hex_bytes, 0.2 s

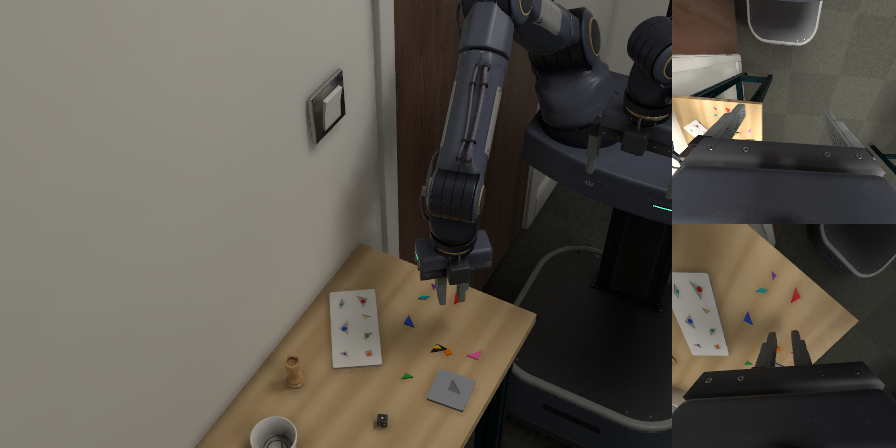R 115 1060 881, 0 100 1, 99 -1 14, 21. L 384 871 938, 0 100 0, 85 0 -53, 110. Camera 1133, -5 71 70, 100 7 0

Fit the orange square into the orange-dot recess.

66B7938ED81780F6CDCFD800800800800800800000
